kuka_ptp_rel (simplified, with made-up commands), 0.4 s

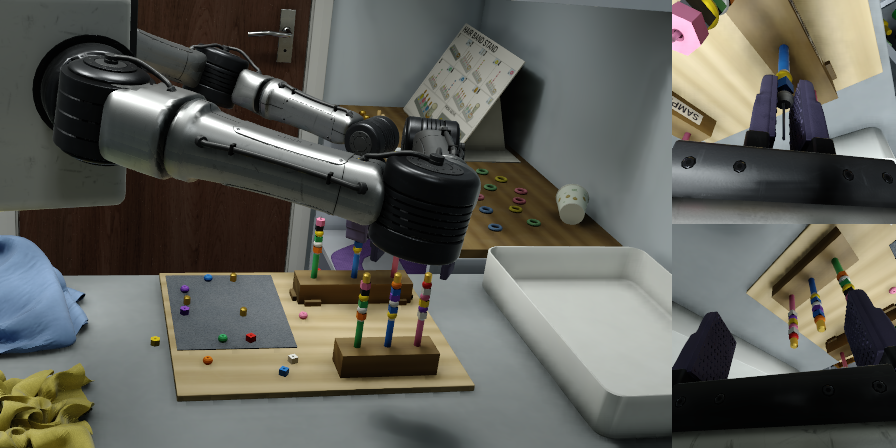R joints 84 45 -93 110 83 -85 20, 491 -199 246, 0 0 -100, -70 71 0, 94. L joints 67 26 -82 83 70 -85 4, 566 114 142, 0 0 -100, 80 60 0, 14. Torso joints 409. Base. Camera -179 -1295 831, 41 82 -39, 91 -40 11

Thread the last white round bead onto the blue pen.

L: PTP_REL {A1 -0.26, A2 -0.07, A3 -0.08, A4 -0.19, A5 -0.20, A6 0.26, A7 -0.06}
L: GRIP(26.5)
